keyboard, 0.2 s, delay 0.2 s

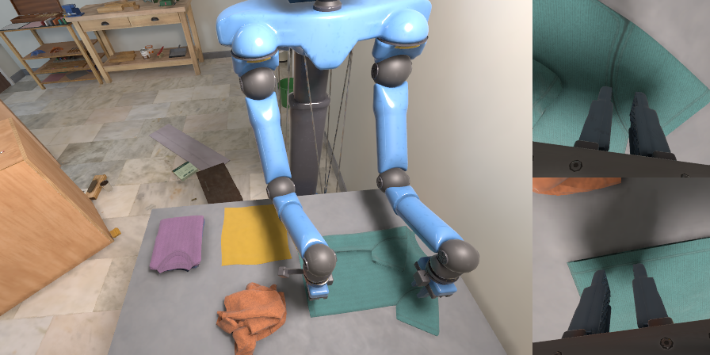R 91 797 257, 0 100 1, -9 -1 100, 26. L 411 795 255, 0 100 0, 9 0 -100, 22. Base. Camera 1643, -5 73 68, 100 6 0

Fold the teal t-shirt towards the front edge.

R> f1 s5 i1 L> s6
